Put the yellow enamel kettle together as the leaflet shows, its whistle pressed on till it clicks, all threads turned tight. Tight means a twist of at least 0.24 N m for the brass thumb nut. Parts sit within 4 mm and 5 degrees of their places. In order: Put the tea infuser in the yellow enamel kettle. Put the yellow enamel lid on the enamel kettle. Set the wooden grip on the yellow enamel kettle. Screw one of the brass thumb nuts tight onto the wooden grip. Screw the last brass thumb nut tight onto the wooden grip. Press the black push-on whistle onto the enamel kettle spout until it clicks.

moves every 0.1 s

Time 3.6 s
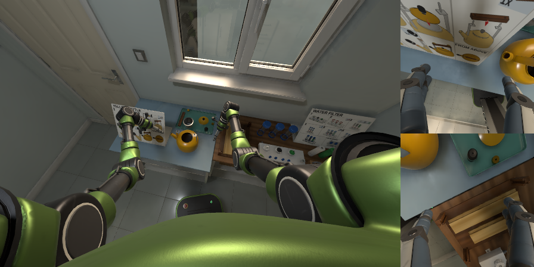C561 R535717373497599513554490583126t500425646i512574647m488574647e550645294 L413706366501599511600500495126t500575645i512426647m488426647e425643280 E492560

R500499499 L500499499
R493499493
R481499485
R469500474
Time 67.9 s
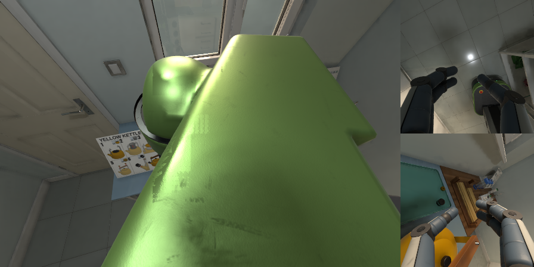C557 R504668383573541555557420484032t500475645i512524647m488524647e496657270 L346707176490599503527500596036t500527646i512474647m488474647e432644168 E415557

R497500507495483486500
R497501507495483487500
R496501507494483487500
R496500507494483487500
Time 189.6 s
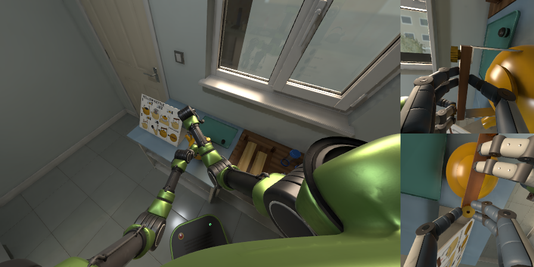C553 R486682391502600500480500402015t500483645i512515646m488516646e522645301 L503691378551514585493599488011t500508641i512480646m488480646e451655251 E482552

R501499500501563500500t500505499
R501499499501566500500
R501500499500559499500t500504499i500497499m500497499
R501500500500520499500t500501500i500499500m500499500
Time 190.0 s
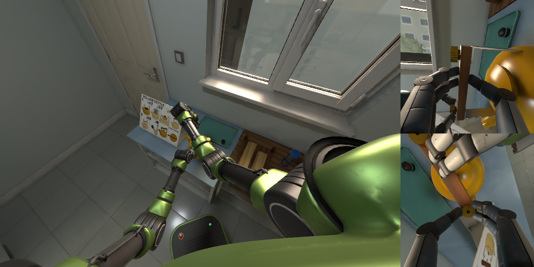C553 R486682391500600499413500450015t500483645i512515646m488516646e515637309 L503691378551514585493599488011t500508641i512480646m488480646e451655251 E482552

R500500501500477499500t500499500i500501500m500501500
R500500500500447500500t500498500i500502500m500502500
R500500500500437500500t500501500i500498500m500499500
R500500500500434500500
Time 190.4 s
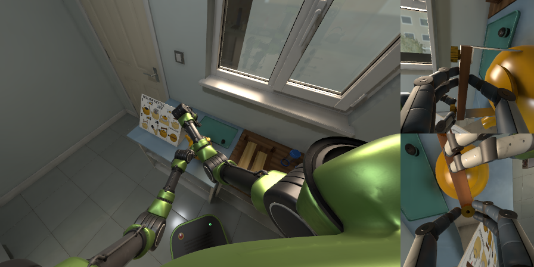C553 R486682391501600499443500418019t500481646i512517647m488517647e519642304 L503691378551514585493599488011t500508641i512480646m488480646e451655251 E482552

R500499501501442500500t500503499i500498499
R500499501501480500500t500506497i500496498m500496498
R501499500501523500500t500506497i500496498
R501500500501552500500t500503499i500497499m500497499
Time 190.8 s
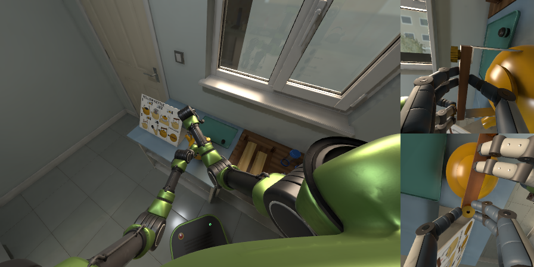C553 R486683391502600499473500404016t500483645i512515646m488516646e522644301 L503691378551514585493599488011t500508641i512480646m488480646e451655251 E482552

R501499500501563500500t500504499
R501499499501566500500m500496499
R501499500500559500500m500497499
R501499500500520499500t500501500i500499500m500499500
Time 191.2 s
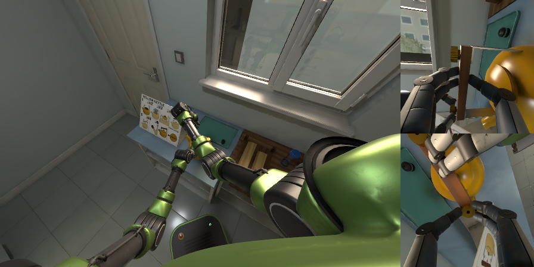C553 R486683391500600499418500443016t500483645i512515646m488516646e515637309 L503691378551514585493599488011t500508641i512480646m488480646e451655251 E482552

R500499501500477499500t500499500i500501500m500501500
R500499500500447500500t500497500i500502500m500502500
R500499500500437500500t500501500i500499500m500499500
R500500500501435500500
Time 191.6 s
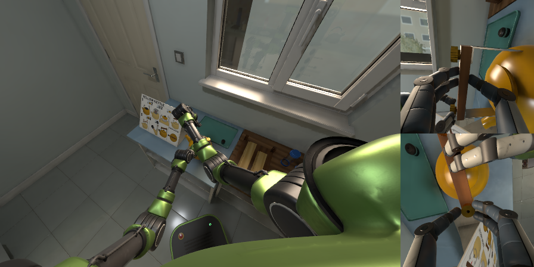C553 R486682391501600499443499418020t500481645i512517646m488518646e519642304 L503691378551514585493599488011t500508641i512480646m488480646e451655251 E482552

R500500501501438500500t500507499i500495499m500495499
R500500501501457500500t500509497i500493498m500493498
hold
R500499500501494501500t500506498m500495498
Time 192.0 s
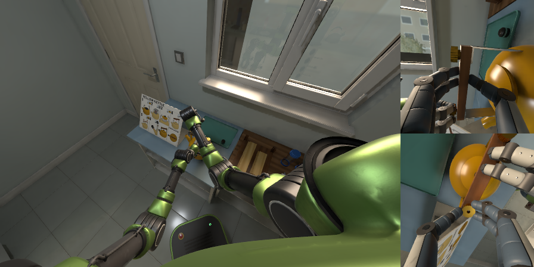C553 R486682391502600500497500400015t500484645i512516646m488516646e524646300 L503691378551514585493599488011t500508641i512480646m488480646e451655251 E482552

Rt500503499i500496499m500496499
Rt500502499i500497499m500497499
R500500500500503500500
R501500500500522500500t500502499
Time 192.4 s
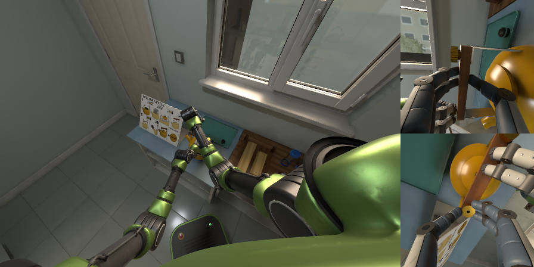C553 R486682391501600501497501400016t500483645i512516647m488516646e524646299 L503691378551514585493599488011t500508641i512480646m488480646e451655251 E482552

R501501500500544500500
R501501500500559500500t500504499m500496499
R501500500500565500500t500505499i500496499m500495499
R501500499500566499500t500507498i500495498m500494498
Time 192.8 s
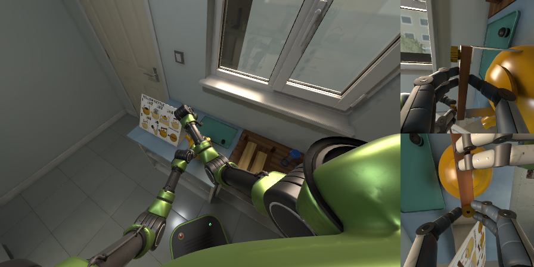C553 R486683391500600499439500421015t500483645i512515646m488516646e519641305 L503691378551514585493599488011t500508641i512480646m488480646e451655251 E482552

R501500499500559499500t500505499i500496499m500495499
R501500500500520499500t500502500i500499500m500499500
R500500500499477499500t500499500i500501500m500501500
R500500500499447499500t500497500i500502500m500503500
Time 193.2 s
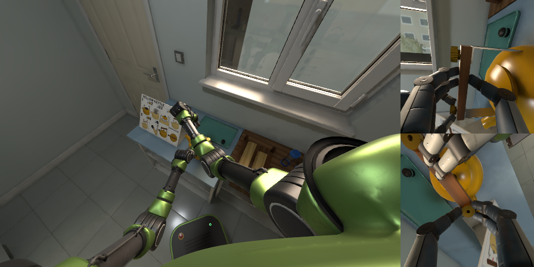C553 R486682391501600499416500445016t500483646i512516647m488516647e516637308 L504691378551514585493599488011t500508641i512480646m488480646e451655250 E482552

R500500500500437500500t500501500i500498500m500499500
R500500500501435500500i500498500
R500500501501442500500t500503499m500498499
R500500501501480500500t500506497i500496498m500496498
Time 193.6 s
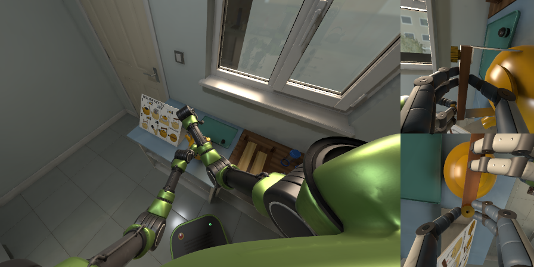C553 R486683391502600499478500402017t500482646i512516647m488516647e522645301 L503691378551514585493599488011t500508641i512480646m488480646e451655251 E482552

R501500500501523500500i500496498
R501500500500552500500t500504499m500497499
R501499500500563500500t500506498i500495498m500495498
R501499499500566500500
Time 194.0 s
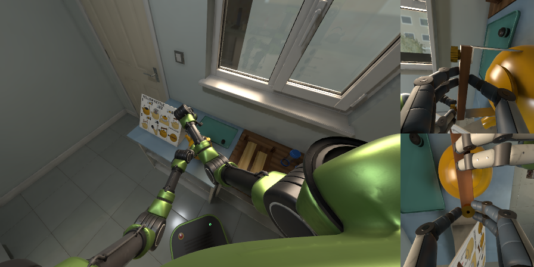C553 R486683391501600499447500415015t500483645i512515646m488516646e519641305 L503691378551514585493599488011t500508641i512480646m488480646e451655251 E482552

R502499499501559499500t500505498i500496499m500496499
R501499500501521499500t500502500i500499500m500499500
R501499500500477499500t500499500i500501500m500501500
R500499500500447500500t500497500i500502500m500502500
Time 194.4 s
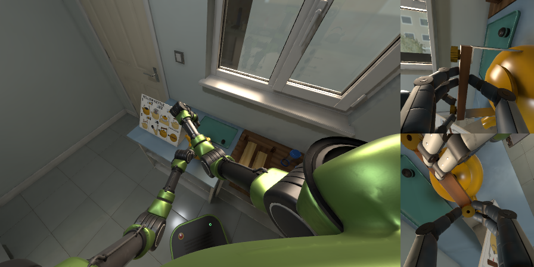C553 R486683391501600499416500445016t500482645i512516646m488516646e516637308 L504691378551514585493599488011t500508641i512480646m488480646e451655250 E482552

R500499500500437500500t500501500i500499500m500500501
R500500500500434500500t500505499i500496499m500497500
R500500501501441500500t500509497i500494498m500494498
R500500501501480500500t500509497i500493498m500493498
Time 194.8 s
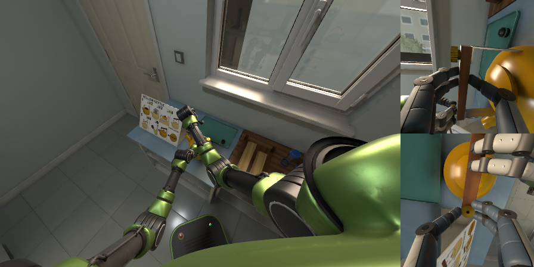C553 R486683391502600499470499404017t500482645i512516646m488516647e522645301 L503691378551514585493599488011t500508641i512480646m488480646e451655251 E482552

R501500500501523500500
R501500500501553500500t500504499i500496499m500496499
R501500500501563500500
R501499499500565500500
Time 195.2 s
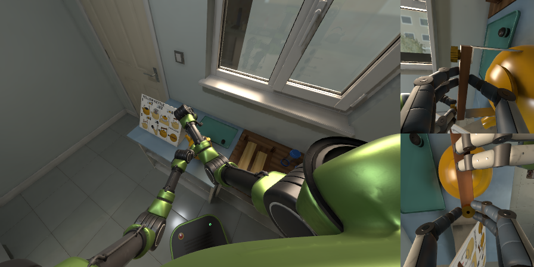C553 R486683391501600499439500421015t500483645i512515646m488516646e519641305 L503691378551514585493599488011t500508641i512480646m488480646e451655251 E482552

R501499500500558499500i500497499m500497499
R501499500500521499500t500502500i500499500m500499500
R500500501500478499500t500499500i500501500m500501500
R500500500500448500500t500498500i500502500m500502500
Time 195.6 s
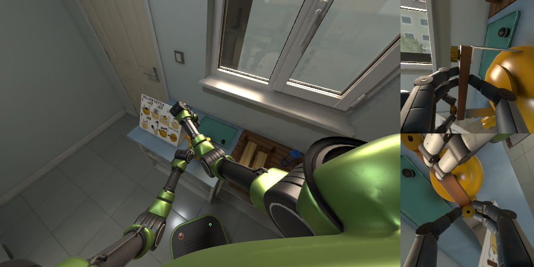C553 R486683391501600499416500445017t500482645i512516647m488516647e516637309 L504691378551514585493599488011t500508641i512480646m488480646e451655250 E482552

R500500500500437500500t500501500i500499500m500499500
R500500500501434500500t500501500i500499500
R500499501501441500500t500504499i500497499m500496499
R500499500501480500500t500507497i500494498m500494498
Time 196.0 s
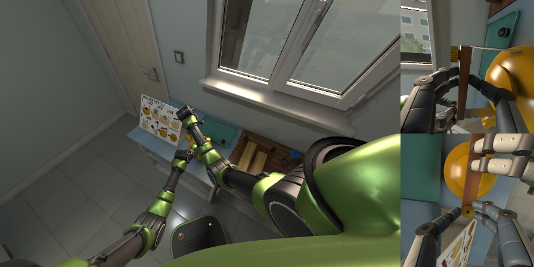C553 R486683391502600499479500402017t500482645i512517647m488516647e522645301 L503691378551514585493599488011t500508641i512480646m488480646e451655251 E482552

R501500500501523500500t500508497i500494498m500494498
R501500500500553501500t500506498i500496499m500495498
R501500500500563500500t500504499
R501499499500566500500
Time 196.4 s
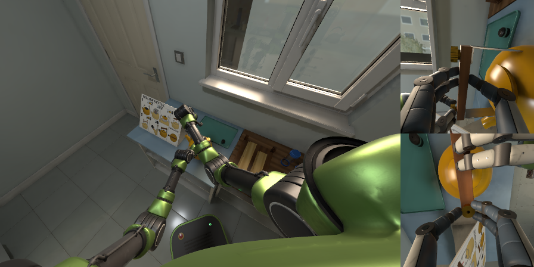C553 R486683391501600499447499415015t500483645i512515646m488515646e519641305 L503691378551514585493599488011t500508641i512480646m488480646e451655251 E482552

R501499499501558499500i500498499m500497499
R501499500501520499500t500501500i500499500m500499500
R501499501500477499500t500499500i500501500m500501500
R500500500500448500500t500498500i500502500m500502500
